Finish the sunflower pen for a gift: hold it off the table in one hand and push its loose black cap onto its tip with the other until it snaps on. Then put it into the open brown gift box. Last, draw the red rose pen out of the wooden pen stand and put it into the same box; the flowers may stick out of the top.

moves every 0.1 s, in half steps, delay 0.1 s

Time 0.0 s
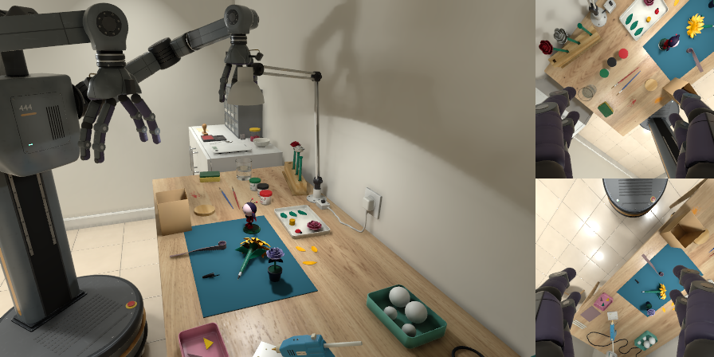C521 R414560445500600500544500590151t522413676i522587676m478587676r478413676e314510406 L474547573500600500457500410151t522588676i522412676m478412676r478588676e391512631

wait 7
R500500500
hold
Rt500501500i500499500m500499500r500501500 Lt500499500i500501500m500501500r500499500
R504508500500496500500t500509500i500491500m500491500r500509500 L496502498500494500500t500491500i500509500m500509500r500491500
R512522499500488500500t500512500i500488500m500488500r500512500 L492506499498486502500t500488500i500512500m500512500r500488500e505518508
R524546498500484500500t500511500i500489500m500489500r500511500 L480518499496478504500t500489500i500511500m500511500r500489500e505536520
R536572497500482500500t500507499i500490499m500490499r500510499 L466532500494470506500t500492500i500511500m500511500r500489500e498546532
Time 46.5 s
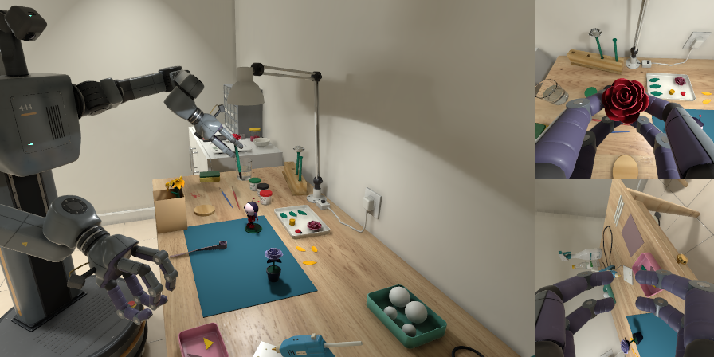C521 R451620379578550464454586521029t522476656i522524656m478525656r478475656e299550389 L467594551567569528538501407000t522507674i522493674m478495675r478508675e398536635

L442492414502480500500e559458397
L442490414502480500500
L442490414500478500500
L438490416500478500500e529454380
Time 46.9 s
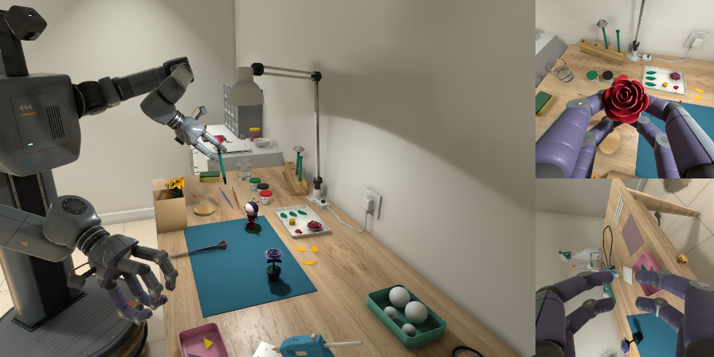C521 R451620379578550464454586521029t522476656i522524656m478525657r478475656e299550389 L455592535563568538550502414000t522507674i522493674m478495675r478508675e407529617

L436490418502478498500e511430371
L434486421502476498500e495426370
L430486423500474500500e483432373
L429486429500472500500e471438378
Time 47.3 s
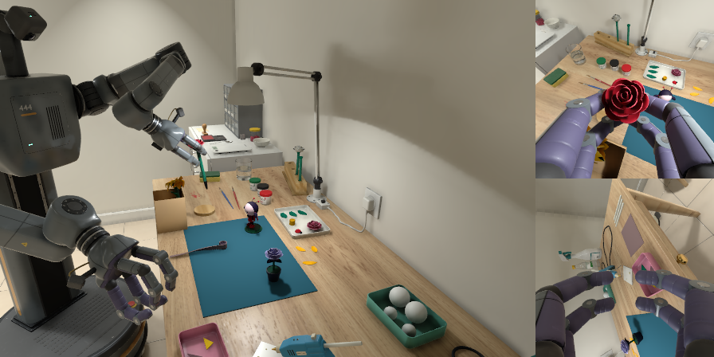C521 R451621379578550464454586521029t522476656i522524656m478525657r478475656e299550389 L440589517556567549565502424000t522507674i522493674m478495675r478508675e411516589

L423488437500470498500e459444383
L418488444500468498500e448448392
L413488456500468498500e443450406
L412492470500468498500e453466427
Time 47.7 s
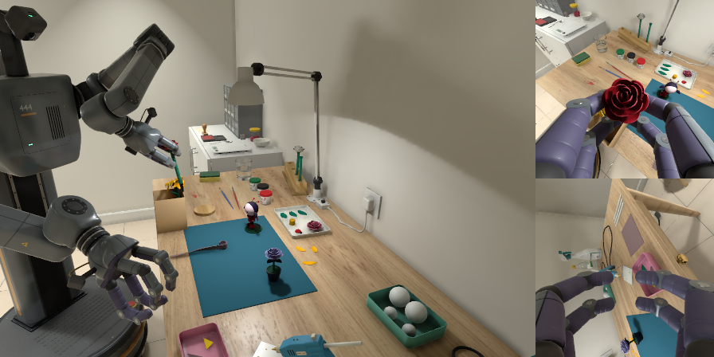C521 R451621379578550464454586521029t522476656i522524656m478525657r478475656e299550389 L420586503542565563583500444000t522507674i522493674m478495675r478508675e399501558

L427502489500474500500e475490458
L452510501500482502500
L478510506500490502500
L494504504t500491495i500515493m500517491r500482491
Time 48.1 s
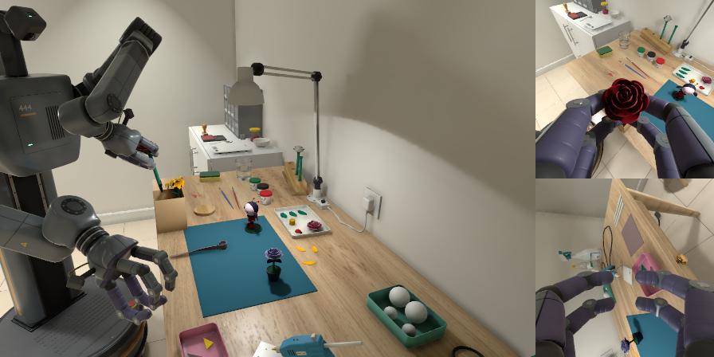C521 R451620379578550464454586521029t522476656i522524656m478525657r478475656e299550389 L408587502533564569590500457000t522507674i522493674m478495675r478508675e395500552

Lt500495498i500509496m500511495r500488495
Lt500496499i500507498m500509496r500490496
L500500500m500496500r500504500
Li500507497
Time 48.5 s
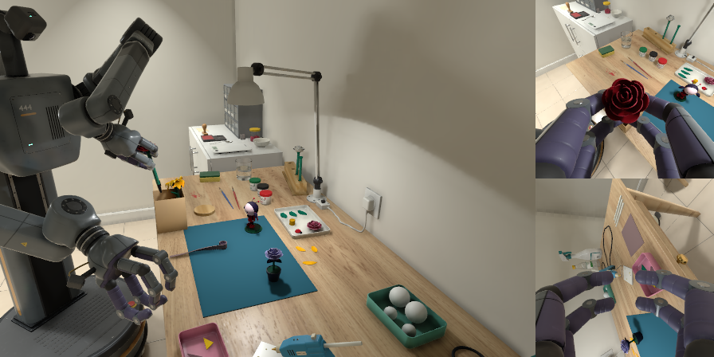C521 R451620379579550464454586521029t522476656i522524656m478525657r478475656e299550389 L408587502533564569590500457000t522508675i522493675m478494676r478509676e395500552

Lm500493502r500509503
Lm500491503r500509503
Lm500491503r500509503
Lm500492502r500508502
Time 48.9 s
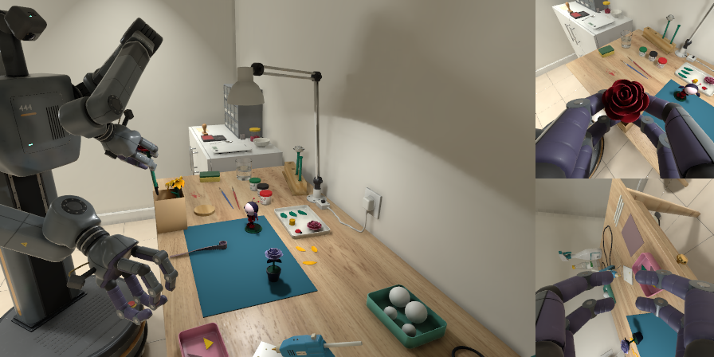C521 R451620379579550464454586521029t522476656i522524656m478525657r478475656e299550389 L408587502533564569590500457000t522508675i522493675m478484678r478519678e396500552

Lm500492502r500508502
Lm500493501r500507501
Lm500493501r500506501
Lm500494501r500506500
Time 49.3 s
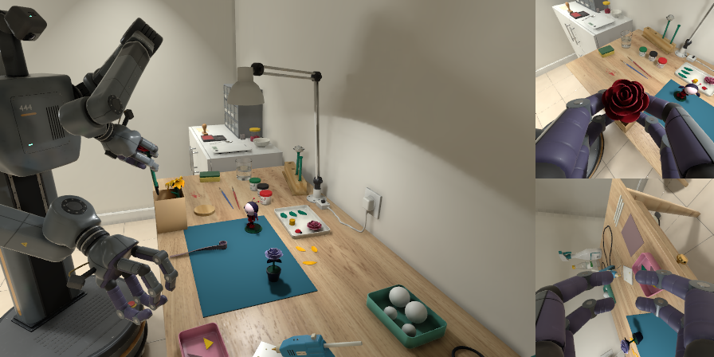C521 R451620379578550464454586521029t522476656i522524656m478525657r478475656e299550389 L408587502533564569590500457000t522508675i522493675m478476680r478527680e396500552

Lm500493501r500506500
Lm500494500r500506500
Lm500494500r500506500
Lm500494500r500507500
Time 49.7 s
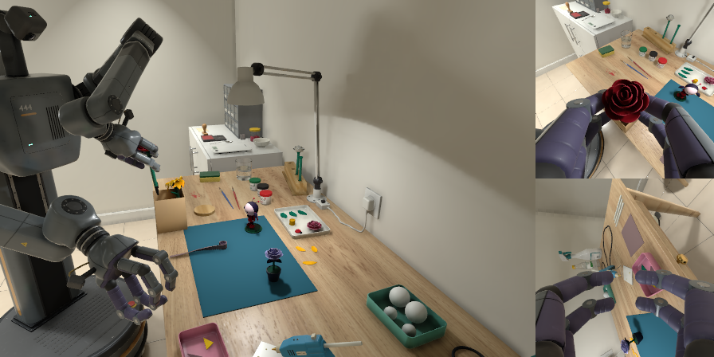C521 R451620379578550464454586521029t522476656i522524656m478525657r478475656e299550389 L408587502533564569590500457000t522508675i522493675m478469680r478533680e396500552

Lm500494500r500507500
Lm500494500r500507500
Lm500494500r500507500
Lm500494500r500506500
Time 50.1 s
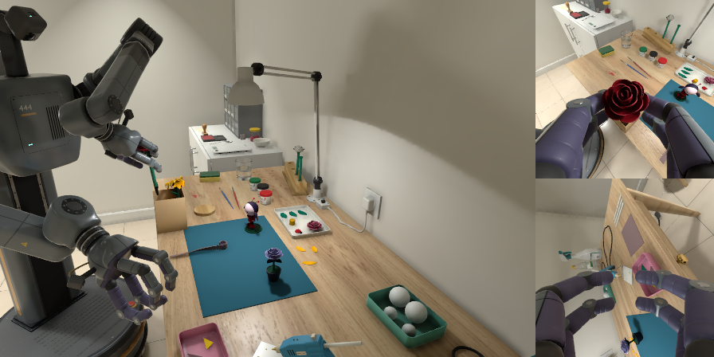C521 R451620379578550464454586521029t522476656i522524656m478525656r478475656e299550389 L408587502533564569590500457000t522508675i522493675m478462680r478542680e396500552

Lm500496499r500504499
Lm500491501r500509500
Lm500491500r500509500
Lm500491500r500509500
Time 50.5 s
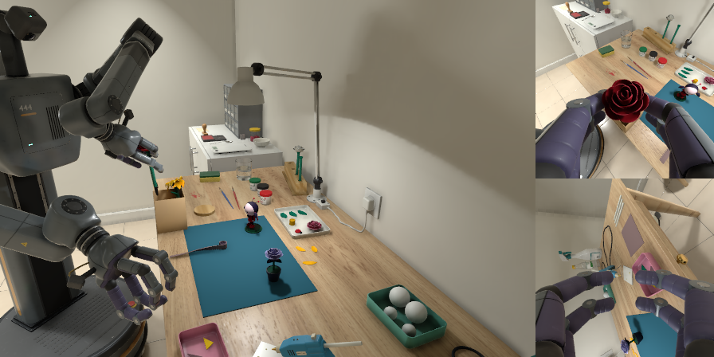C521 R451620379578550464454586521029t522476656i522524656m478525657r478475656e299550389 L408587502533564569590500457000t522508675i522493675m478453681r478551680e396500552

Lm500493499r500507499
Lm500493499r500507499
Lm500493499r500507499
Lm500493499r500507499
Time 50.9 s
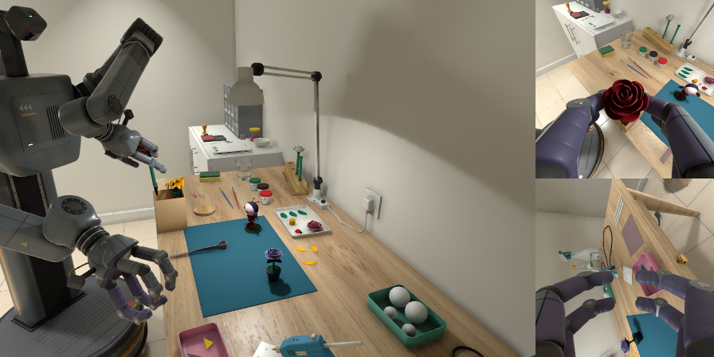C521 R451620379578550464454586521029t522476656i522524656m478525657r478475656e299550389 L408587502533564569590500457000t522508675i522493675m478445680r478559679e396500552

Lm500493499r500506499
Lm500493499r500506499
Lm500493499r500505499
Lm500494498r500505498
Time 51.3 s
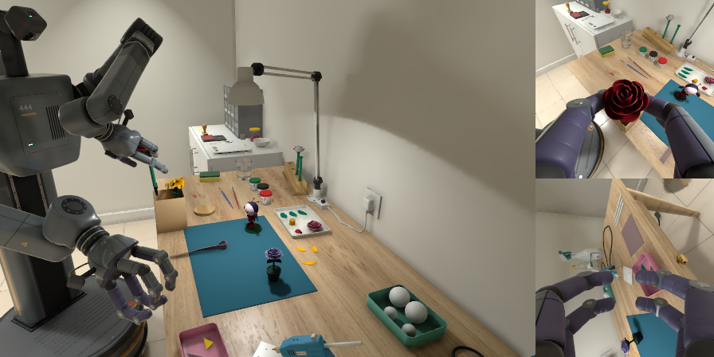C521 R451620379578550464454586521029t522476656i522524656m478525657r478475656e299550389 L408587502533564569590500457000t522508675i522493675m478437679r478566678e396500552

Lm500494498r500505498
Lm500494498r500504498
L503508508m500495499r500503499
L507518520m500497499
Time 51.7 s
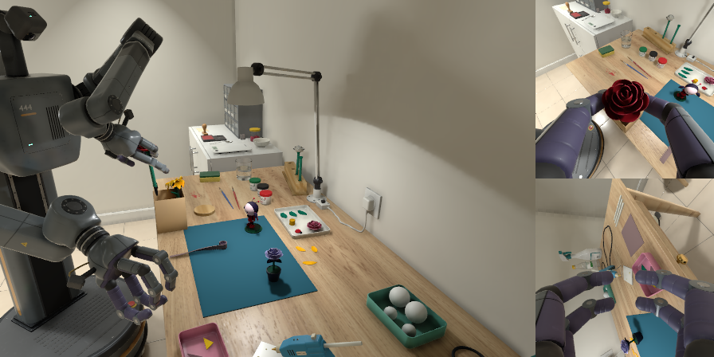C521 R451620379579550464454586521029t522476656i522524656m478525657r478475656e299550389 L408588502533564569590500457000t522508675i522493675m478430677r478571676e396500552

L510534521
L507550518
L503564510
L500570502
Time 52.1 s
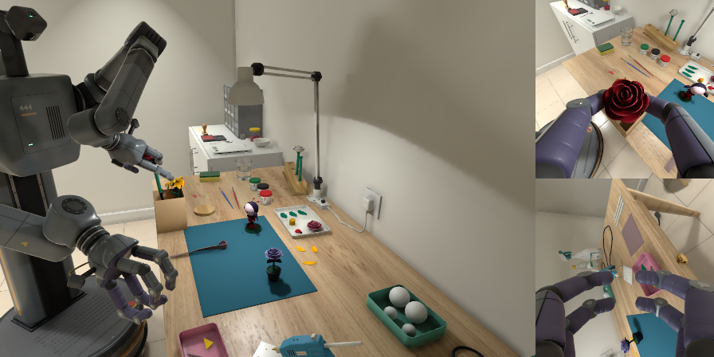C521 R451620379578550464454586521029t522476656i522524656m478525656r478475656e299550389 L409597506533564569590500457000t522508675i522493675m478428676r478572676e398502553

L500570498
L500566500
L500556500
L500546502
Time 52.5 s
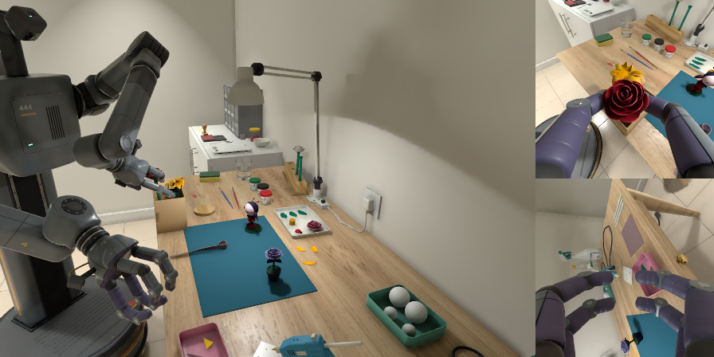C521 R451620379578550464454586521029t522476656i522524656m478525657r478475656e299550389 L409612506533564569590500457000t522508675i522493675m478428676r478572676e401510548

L500538500
L500532500e501510488
L500520500
hold
